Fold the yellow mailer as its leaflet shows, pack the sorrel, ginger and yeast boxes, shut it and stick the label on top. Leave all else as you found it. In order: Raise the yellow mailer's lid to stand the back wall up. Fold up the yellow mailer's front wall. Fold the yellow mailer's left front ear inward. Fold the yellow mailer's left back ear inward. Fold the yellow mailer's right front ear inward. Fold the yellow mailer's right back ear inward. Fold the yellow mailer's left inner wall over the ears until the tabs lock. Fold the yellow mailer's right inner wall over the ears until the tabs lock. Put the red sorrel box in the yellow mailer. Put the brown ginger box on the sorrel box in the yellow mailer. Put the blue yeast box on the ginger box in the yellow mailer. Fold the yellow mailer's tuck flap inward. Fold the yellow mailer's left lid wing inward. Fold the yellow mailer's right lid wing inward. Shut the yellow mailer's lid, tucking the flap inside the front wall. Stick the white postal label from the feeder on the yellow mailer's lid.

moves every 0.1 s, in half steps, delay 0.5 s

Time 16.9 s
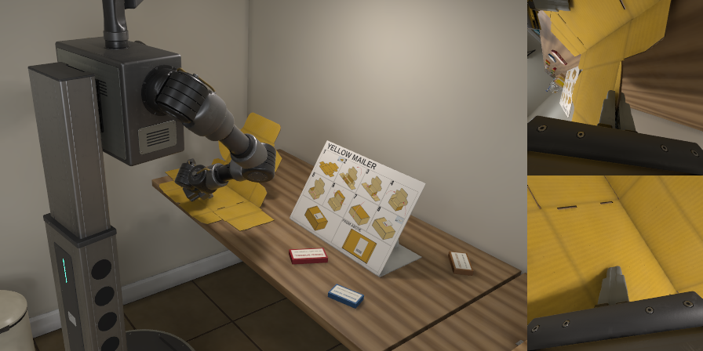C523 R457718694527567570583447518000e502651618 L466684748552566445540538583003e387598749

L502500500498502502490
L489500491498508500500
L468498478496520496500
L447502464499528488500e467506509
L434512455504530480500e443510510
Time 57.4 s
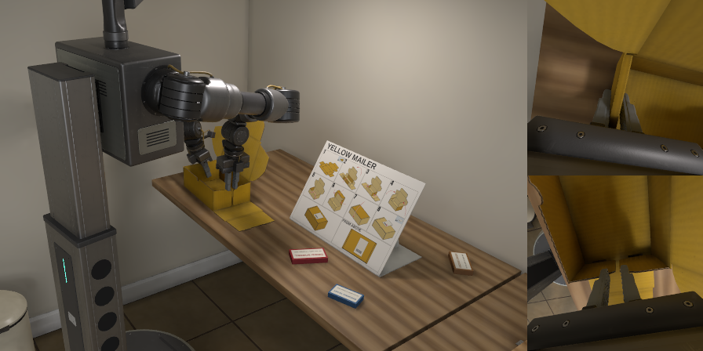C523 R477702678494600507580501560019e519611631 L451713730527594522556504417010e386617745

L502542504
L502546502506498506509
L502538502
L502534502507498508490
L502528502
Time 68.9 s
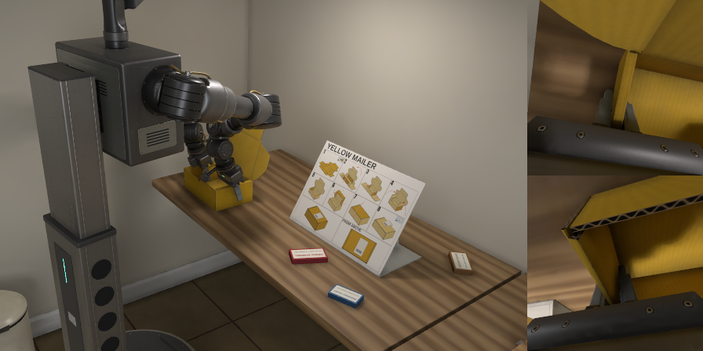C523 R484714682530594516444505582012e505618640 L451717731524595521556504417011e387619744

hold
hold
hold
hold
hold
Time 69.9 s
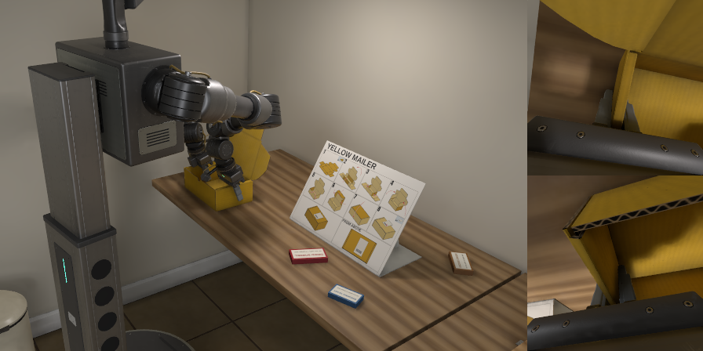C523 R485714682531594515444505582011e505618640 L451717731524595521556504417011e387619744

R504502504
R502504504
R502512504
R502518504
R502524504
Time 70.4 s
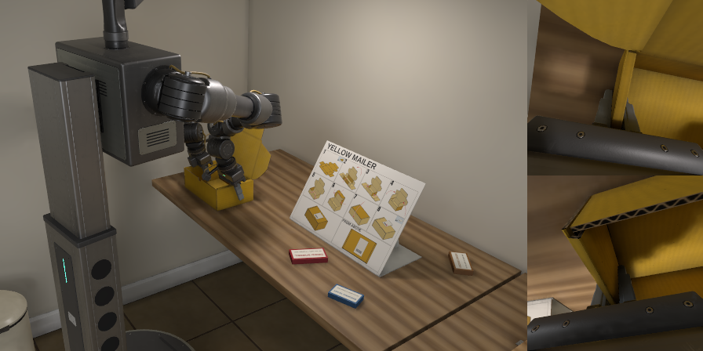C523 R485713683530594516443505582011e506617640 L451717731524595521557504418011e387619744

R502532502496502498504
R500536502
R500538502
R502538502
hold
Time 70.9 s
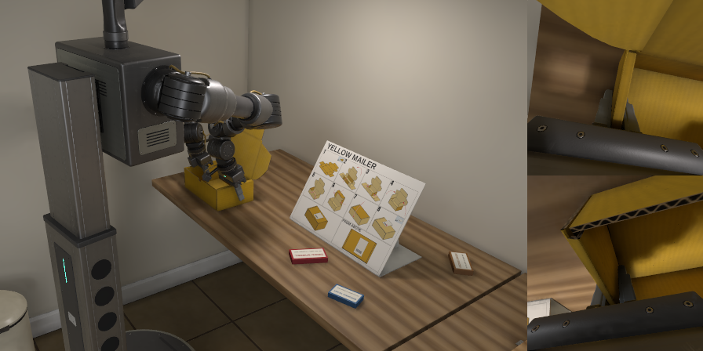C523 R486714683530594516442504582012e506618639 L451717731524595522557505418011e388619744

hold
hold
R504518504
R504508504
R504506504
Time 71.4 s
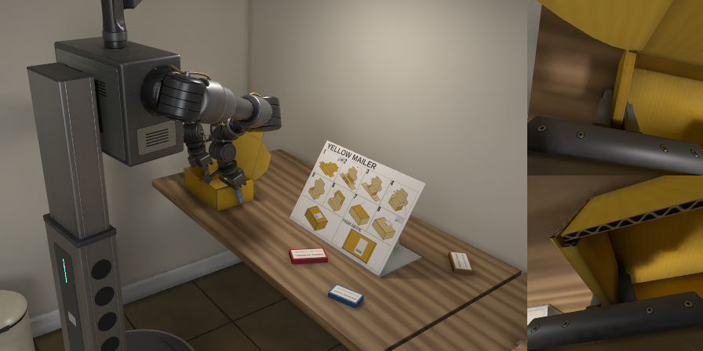C523 R485717683528595515443504582012e506620639 L451717731524595522557505418011e388619744

hold
hold
R504506506499500492510 L502512498506504498509
R504506506499500492509
hold
hold
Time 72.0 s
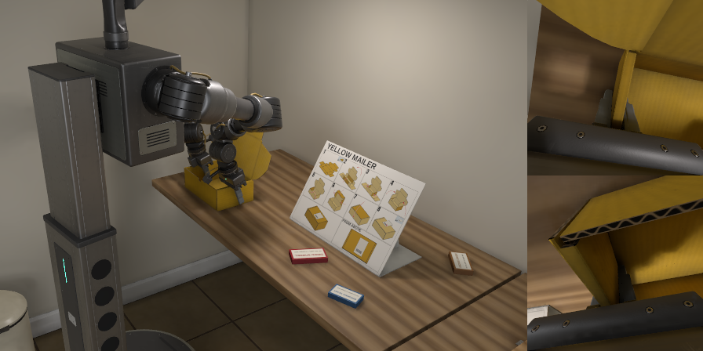C523 R485717683528595515443504582011e506620639 L451717731524595522557505418011e388619744

R502504504499502492509 L500508500506500496510
R502496504500502494500 L500500500
R496468502512500495500 L498472496501498484500
R486424501534498493500e533460491 L491430493497494464500
R483396487540498501500e555436482 L481394491487494461520
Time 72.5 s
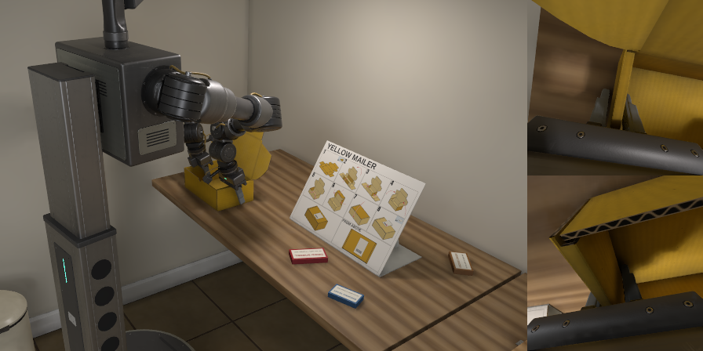C523 R486717683529595515442505582021e505620639 L451717731524595522556505417020e388619744

R486400471530500520500e575434458 L473380490472502480500
R511432441512506525500 L471386490472516500500
R551476406499512514500e575466434 L473398494489532511500e471416516
R573504382494518502500e558468443 L473408494505542516500e493418515
R575510378492518497500e550478444 L471414494511544517500e505424510
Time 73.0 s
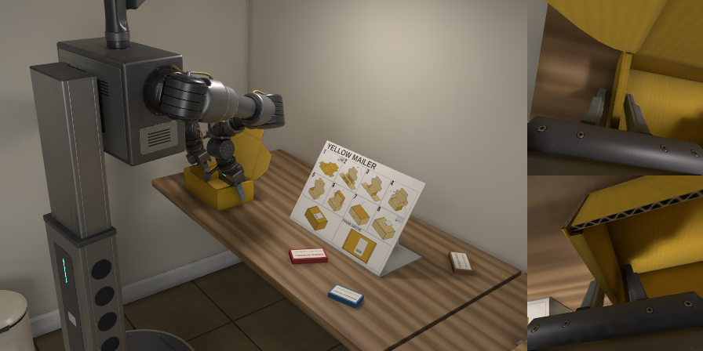C523 R484707684531591528442495581030e511612638 L450708730536591521558496419037e374614748

R569508380492518497540e547490436 L472416496511544515525e504428504
R567508382492520497540 L478414498511544515500
R569508384492520495540 L488414497511540515500
R571510382492520495531 L496410496509538515500
R569510382492518495500 L498410496509536513500e517424493
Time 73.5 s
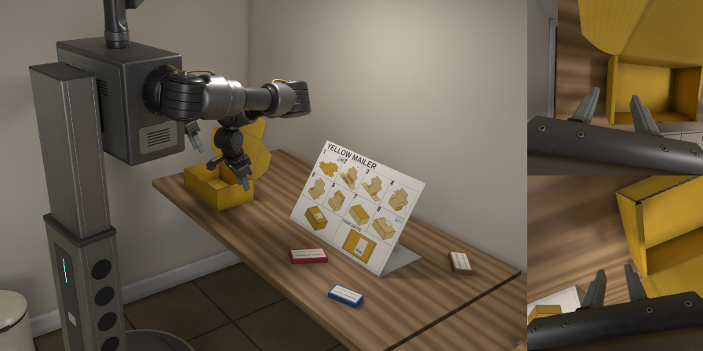C523 R493696663524592532450483585030e529602623 L443681728536593504539489409050e366594753

R567508384492518497500 L498408496509536513500e519408486
R565506385492518497500 L496408494509536513500e518394479
R567508382494520494500 L500406494509536513500e520394472
R567508382494520494500 L502428494509528509500e514424477
R567508386494520496500 L500464498
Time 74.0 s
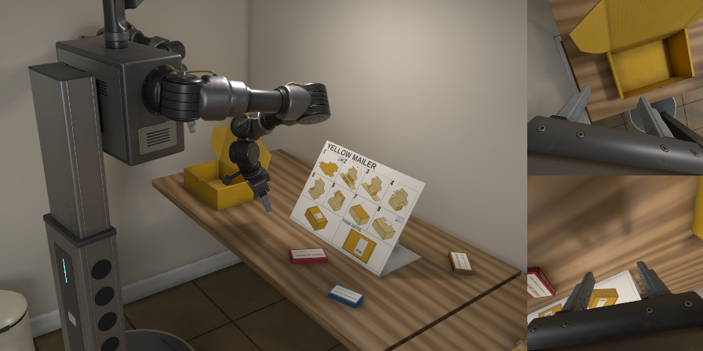C523 R511698633533592521465491593078e541602602 L439659728525597502505501400075e369576752

R553506410494514496500e502504365 L498492500
R527502454e496508424
R507500489498502498500e500506480
hold
hold
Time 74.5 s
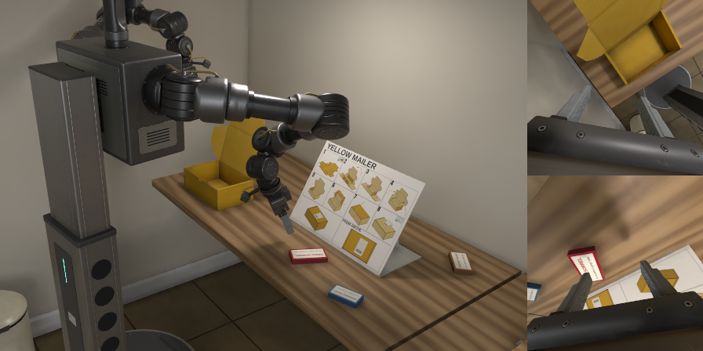C523 R529700603539592509481498598078e548601568 L438638726517598504477508403075e372555747

hold
hold
R498498498 L500498498
R498498498 L500500498
hold
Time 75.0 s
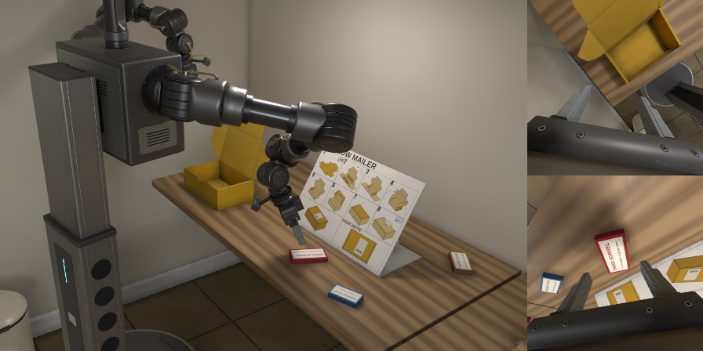C523 R534700594540591505486500599078e548602559 L438638727517599504477508403075e372555747

L500500500
hold
hold
R510530501
R520558504
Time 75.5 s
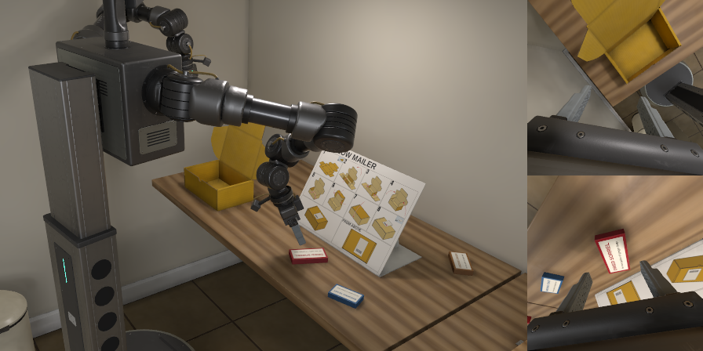C523 R534700594540591505486500599078e548602559 L438638727517599504477508403075e372555747

R528574502
R530570502
R524556502
R516538503
R508518501e498504500
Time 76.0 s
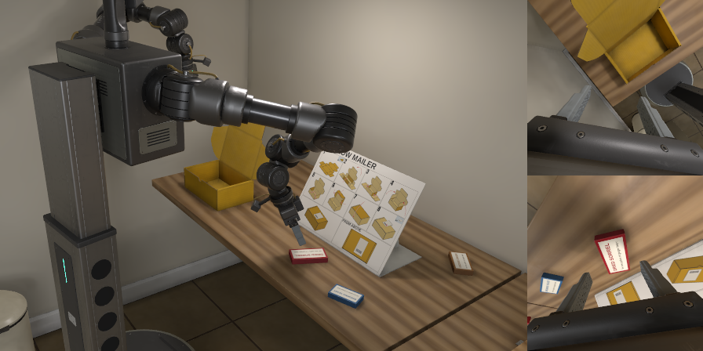C523 R535704594540591505486501599078e547606556 L438638727517598504477508403075e372555747

R502506500
hold
R498500500500500500476
hold
hold
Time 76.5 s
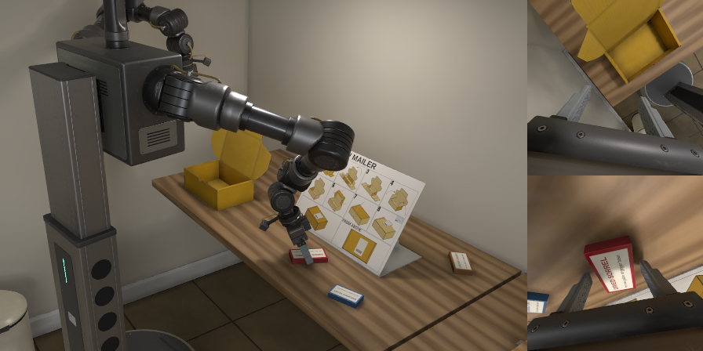C523 R541718595540591505486501599078e545612553 L438637727517599504477508403075e372555747

R500500500
hold
hold
hold
R500500500500500500497
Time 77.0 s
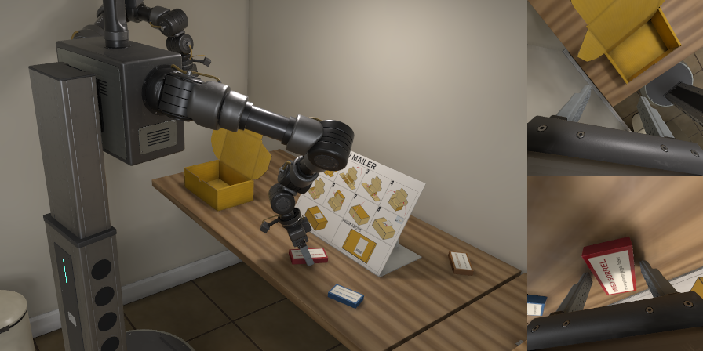C523 R541718595540591505486501599071e545612553 L438638726517599504477508403075e372555747

R500500500500500500497
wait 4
R500472500
R498444502500498502500
R491430513500488500500
R478434532500476500500
R455448570500462500500e512478557
R436462603500452500500e508490606
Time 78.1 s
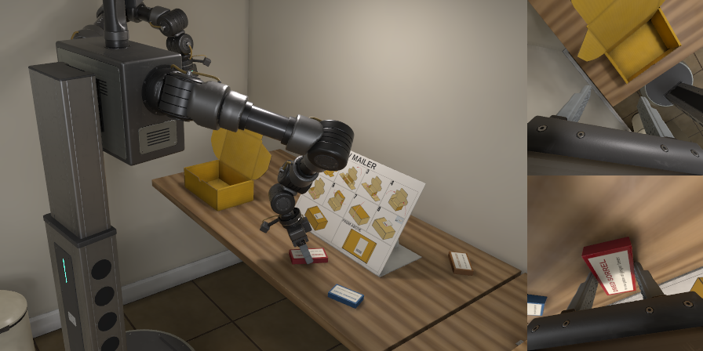C523 R541716595540591505486501599057e546611553 L438638727517599504477508403075e372555747

R427470616500446500500e505494620
R428470610500446500500e496494607
R430472602500446500500
R430474602500446500500
R430478602500446500500
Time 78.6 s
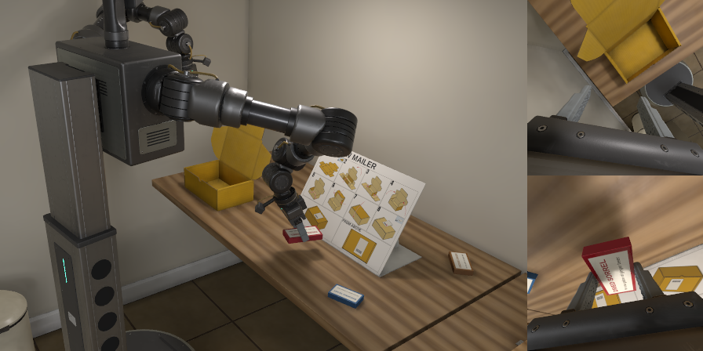C523 R532702608537591516462500592057e548604562 L438637726517599504477508403075e372555747

R430478602500446500500
R430480602500446500500e479492572
R428482604500446500500e479492572
R428486602500446500500e479498566
R425488600502444502500e475500560
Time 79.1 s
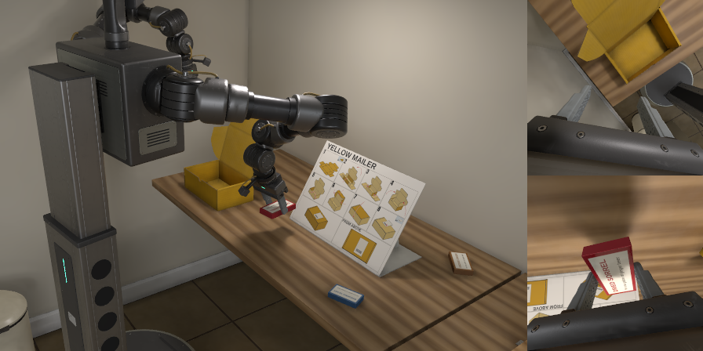C523 R514695635526592531423501564057e546603587 L438637726517598504477508403075e372555747

R427490600502444502500
R429494600500444500500
R427496600500446500500
R425498600500444500500
R427500598502444502500
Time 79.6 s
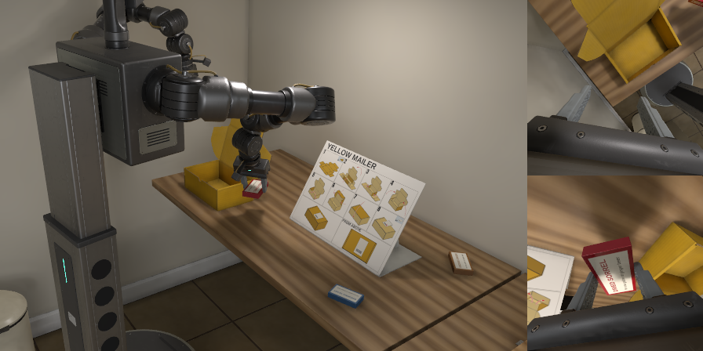C523 R495691661509592539402501520057e539602606 L438638727517599504477508403075e372555747

R429504596502444502500e443498571
R429506596500446500500
R433508591500448500500
R458506555502468500500
R485502519502488500500
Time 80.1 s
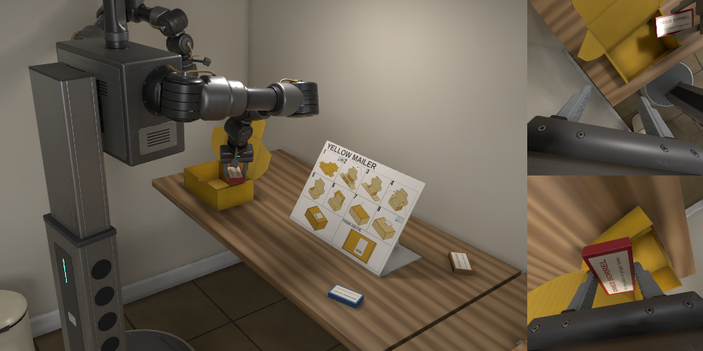C523 R477690687489592538404500471057e528602623 L438638727517599504477508403075e372555747

hold
hold
hold
hold
R498502502
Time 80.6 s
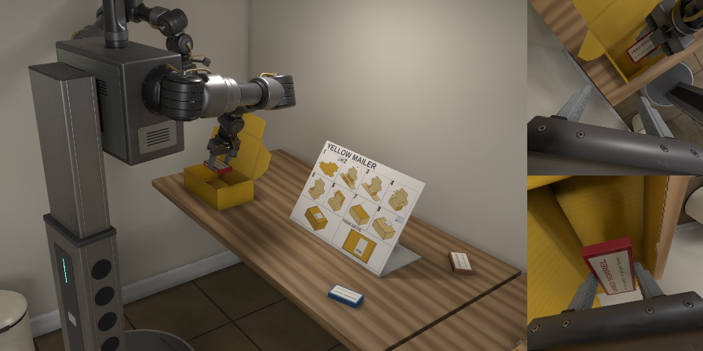C523 R463692705476592532420500440057e515602637 L438638727517598504477507403075e372555747

R500502502
hold
hold
hold
hold
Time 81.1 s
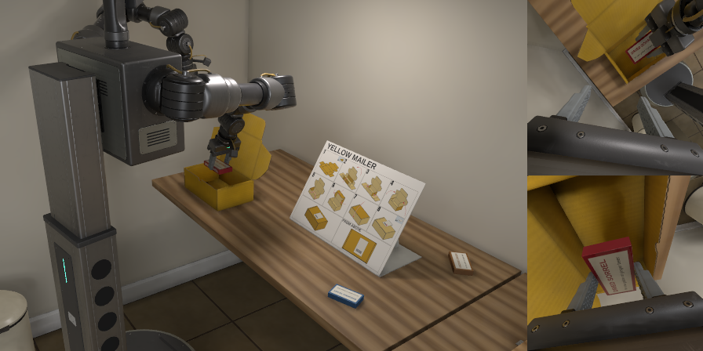C523 R463692705476591533420500440057e515602637 L438638727517599504477508403075e372555747

R498552500
R498600500
R500614498
R502588500
R500562500
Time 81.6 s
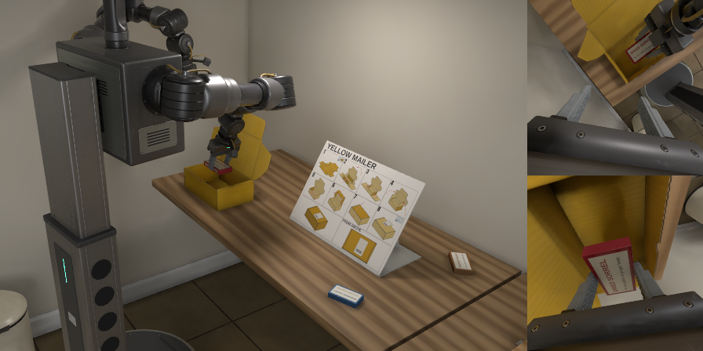C523 R464692704476591533420500440057e515602637 L438638727517599504477508403075e372555747

R498542498
R498522500
R500508500500500500517
hold
hold
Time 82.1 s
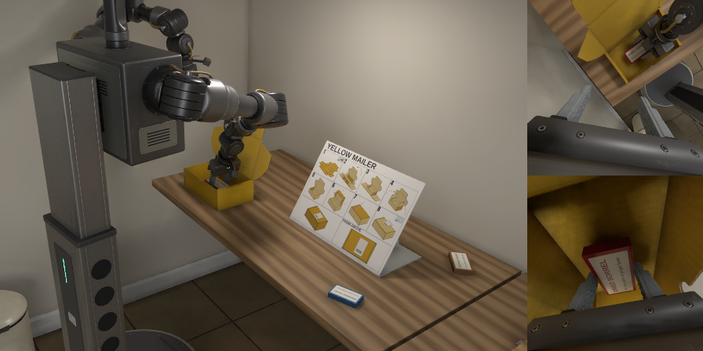C523 R464714705476591532420500440057e509618637 L438638727517599504477508403075e372555747

hold
hold
hold
hold
hold
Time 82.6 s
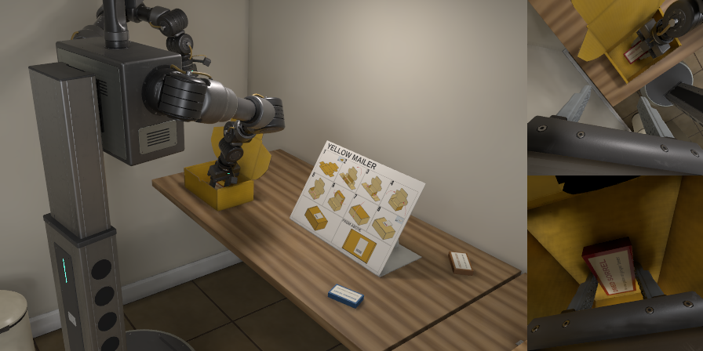C523 R463717705476591532420500440071e508620637 L438638727517599504477508403075e372555747

hold
R500500498
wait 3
R500464498
R500426500
R500394500
R503388492498504500500
R525412456494526498500
R548448416490548499500e559462455
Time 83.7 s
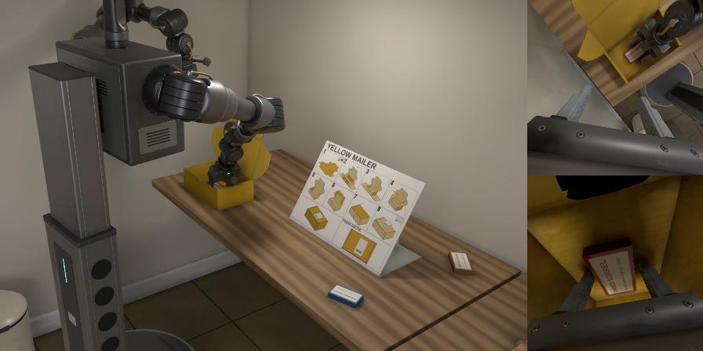C523 R463715704476591532420500440074e509619637 L438638727517599504477508403075e372555747

R560468391488560499500e562470445 L502500498500500502500
R563472387488564499500
R561470387486564497500
R560472387486564497500
R560472387486564497500
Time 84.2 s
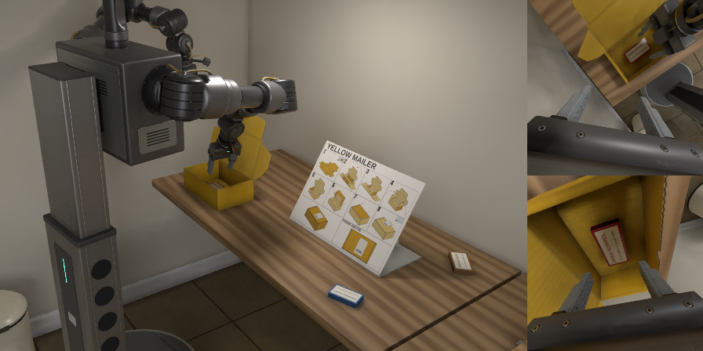C523 R468693696482593533411499455074e520603633 L438638727517598504477507403075e372555747

R556474393488560497500
R537482429490538499500
R516494471494516498500
hold
L498500502
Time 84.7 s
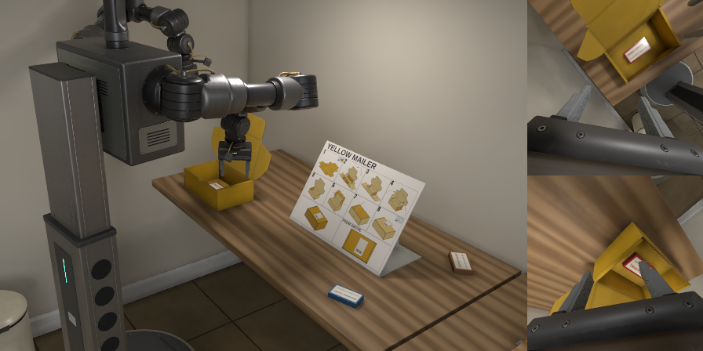C523 R484685668501596528400499509074e532596620 L438638727516599504477507403075e373555747

R498502500500500500500
hold
hold
B500500498
R500500500 B501500493
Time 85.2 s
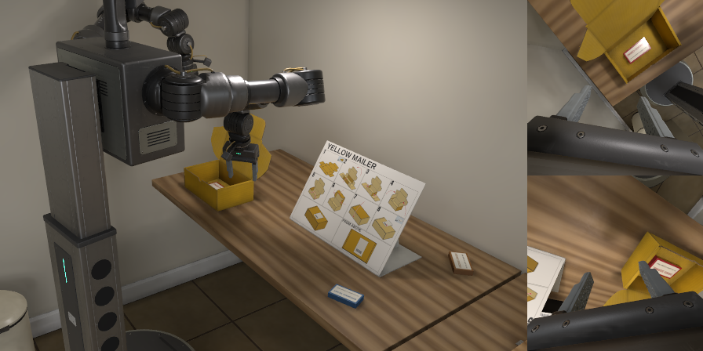C523 R488683659507597523403501526074e534593618 L438638727516599504477507403075e373555747

B501500484
B502500475
B503500466
R504500496 B504500460
L504500498 B504500453
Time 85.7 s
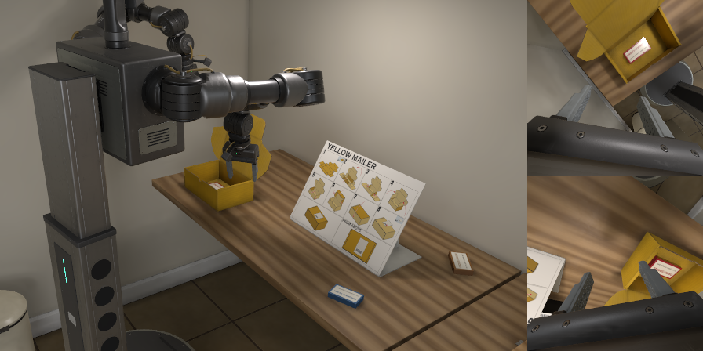C523 R489683658507597523404501527074e534593617 L439638726516599504476507403075e374555747

B504500446
B505500440
L500498498500502500500 B506500434
B506500429
L504500498 B506499425
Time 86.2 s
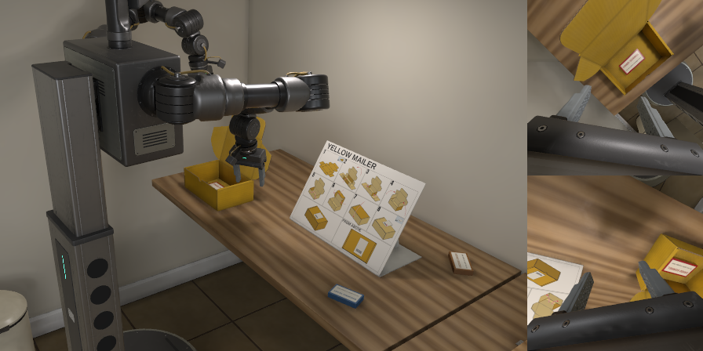C523 R497683646510597522408500539074e537593599 L457638721516599501463507407075e395555750

R500500498 B507499421
B507499420
B507499419
R498500500500502500500 B507499417
B507499418
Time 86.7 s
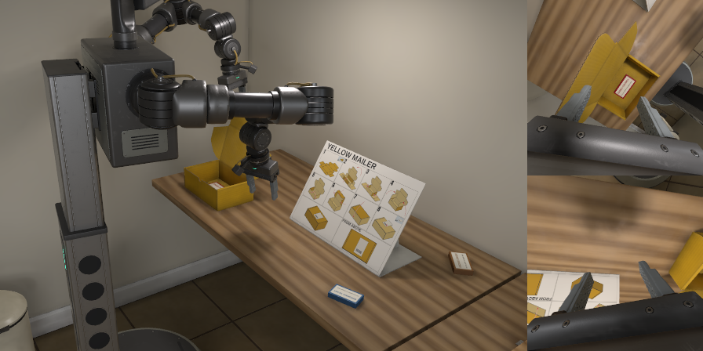C523 R508683621515597519421500561074e534593565 L488638703516599497440507420075e435555747

R500500498500500500500 B507499418
B507499419
B507499423
R498498500 B506499427
R498498502 B506499430
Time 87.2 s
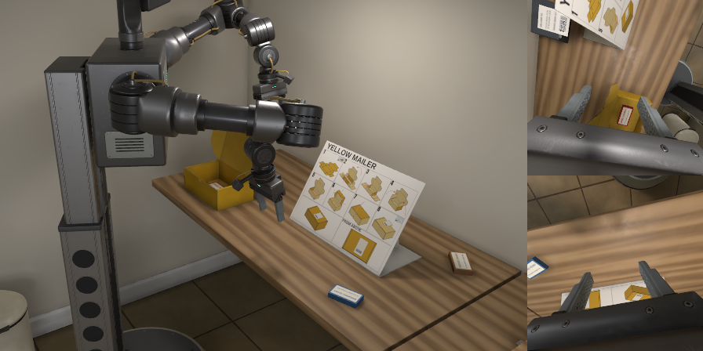C523 R513683588520597513444500583074e520593527 L518638672514599492419507442075e481555730

B505499436
B505500443
B504500448
R500500502 B504500455
L498500504 B503500462
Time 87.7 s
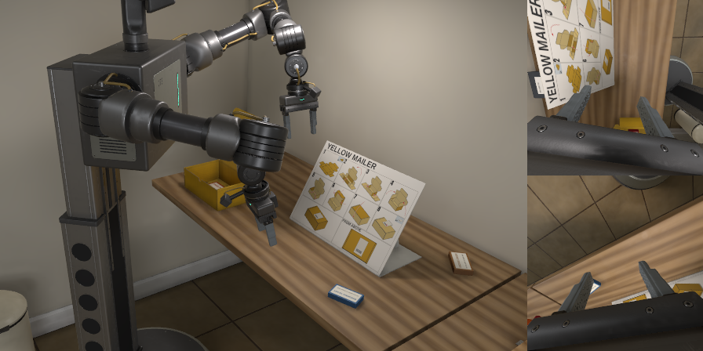C523 R507683557523597507470500595074e497593497 L537638636511599488406507468075e518555702

B503500470
B502500478
R500498502 L500498502 B501500486
L500498504 B501500494
R500498504 B507500495
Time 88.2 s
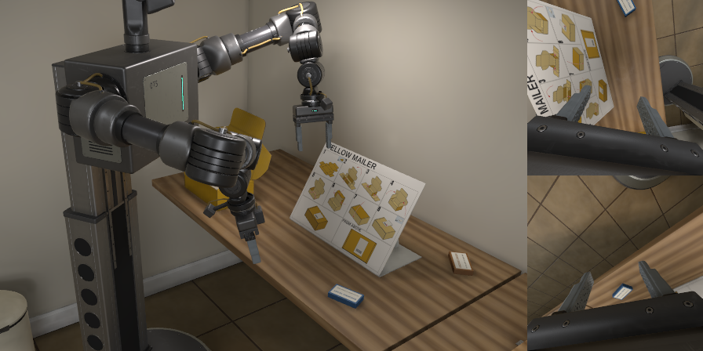C523 R499683539524597503488500599074e478593481 L543638611509599487401507486075e537555680

L500500502 B518500491
L504502498500498500500 B531499483
R508506493 L509506491 B542499476
Re502492500 B551499472
R504504494 B558498469
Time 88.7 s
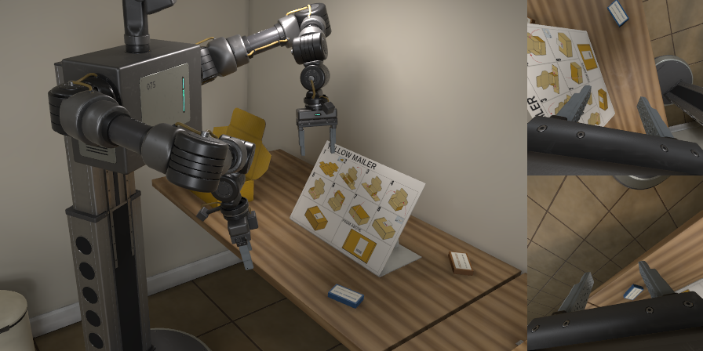C523 R497682534524597501493500600074e474593477 L544637605509599486401507491075e542555673

B562498465
L498498498 B563498465
B561498466
B558498467
B551498471
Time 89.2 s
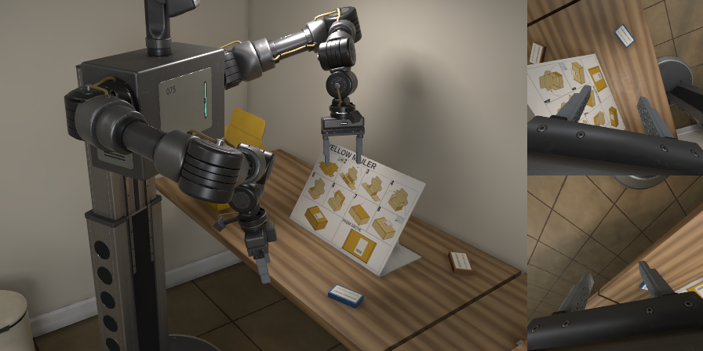C523 R512683515524597499502500600074e483592461 L566638580507599485400507499075e569555649

B542499477
B530499484
L495496508 B517499491
hold
L495496508
